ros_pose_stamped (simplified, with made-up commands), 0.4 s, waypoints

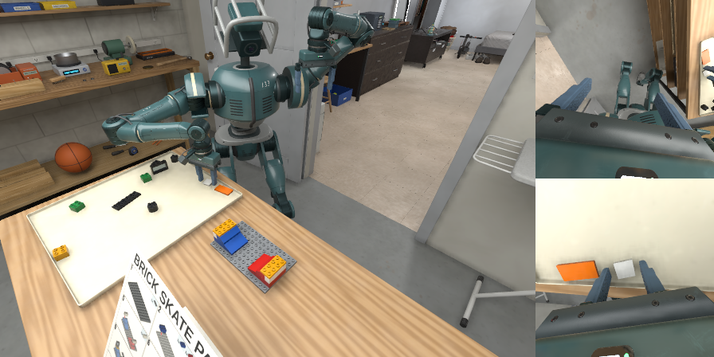R 329 -222 20, -1 -1 -100, -63 -77 1, 50. L 296 192 321, 0 0 -100, 0 -100 0, 110. Base. Camera 1160 -206 626, -77 20 -60, 26 97 0
right_pose: {position: {x: 0.3292, y: -0.2219, z: 0.0205}, orientation: {x: 0.942, y: -0.336, z: -0.001, w: 0.005}}
right_gripper: {position: 0.0503}
left_pose: {position: {x: 0.2957, y: 0.1917, z: 0.3209}, orientation: {x: -1.000, y: 0.000, z: 0.000, w: 0.000}}
left_gripper: {position: 0.1100}
base: {forward: 0.0000, left: 0.0000, turn_left: 0.000}

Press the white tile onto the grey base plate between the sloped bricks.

right_pose: {position: {x: 0.3292, y: -0.2219, z: 0.0185}, orientation: {x: 0.942, y: -0.336, z: -0.001, w: 0.005}}
right_gripper: {position: 0.0103}
left_pose: {position: {x: 0.2957, y: 0.1918, z: 0.3208}, orientation: {x: -1.000, y: 0.000, z: 0.000, w: 0.000}}
base: {forward: 0.0001, left: 0.0001, turn_left: 0.000}
